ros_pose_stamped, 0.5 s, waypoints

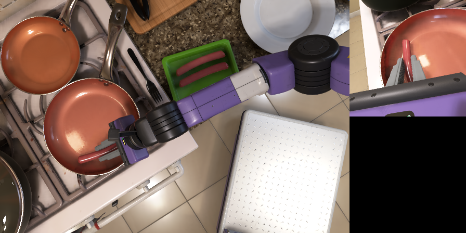R 81 738 980, -41 59 -69, 82 57 0, 18. Camera 157 558 1924, 6 2 -100, 22 -98 0
pose: {position: {x: 0.0811, y: 0.7382, z: 0.9801}, orientation: {x: -0.428, y: -0.815, z: -0.181, w: 0.348}}
gripper: {position: 0.0181}

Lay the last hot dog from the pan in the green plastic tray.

pose: {position: {x: 0.0841, y: 0.7356, z: 1.0206}, orientation: {x: -0.425, y: -0.816, z: -0.178, w: 0.348}}
gripper: {position: 0.0128}
